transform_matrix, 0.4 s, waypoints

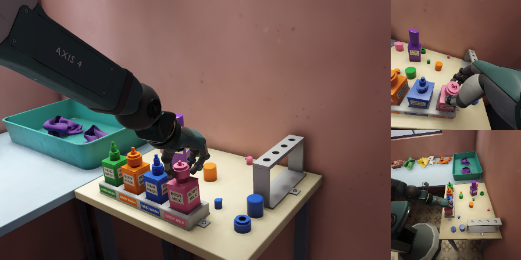R 510 80 920, 13 33 -94, 95 -32 2, 33, tips 15 21 125, 25 70 126, 6 70 125. Base. Camera 7 -395 1269, 71 61 -35, 63 -78 -7
matrix: 0.290 0.949 0.125 0.510 0.890 -0.316 0.330 0.080 0.353 0.016 -0.936 0.920; gripper: 0.033; thumb: 0.015 0.021 0.125; index: 0.025 0.070 0.126; middle: 0.006 0.070 0.125
base: 0.000 0.000 0.000

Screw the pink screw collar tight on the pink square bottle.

matrix: -0.400 0.912 0.095 0.510 0.895 0.410 -0.176 0.082 -0.199 0.015 -0.980 0.920; gripper: 0.040; thumb: 0.015 0.019 0.125; index: 0.025 0.075 0.126; middle: 0.006 0.074 0.125
